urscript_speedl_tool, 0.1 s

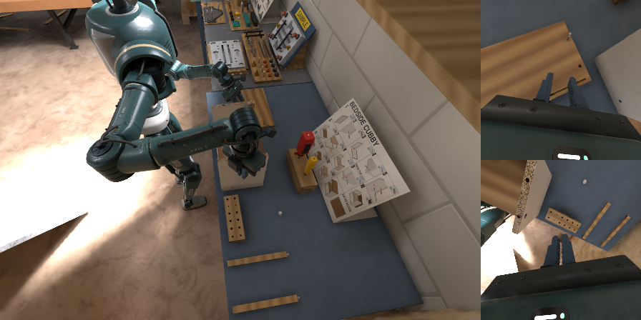R 12 576 317, -1 100 -1, 75 0 -66, 6. L 18 808 830, 51 82 -25, -45 1 -89, 30. Base. Camera 1712, 1 85 53, 100 -1 0

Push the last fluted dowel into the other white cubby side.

speedl(in_tool([0.221, -0.071, -0.011, 0.00, 0.00, 0.00]), a=5) # right
rq_move(255) # right
speedl(in_tool([0.000, 0.000, 0.000, 0.00, 0.00, 0.00]), a=5) # left
rq_move(186) # left
set_base([0.000, 0.000, 0.00])
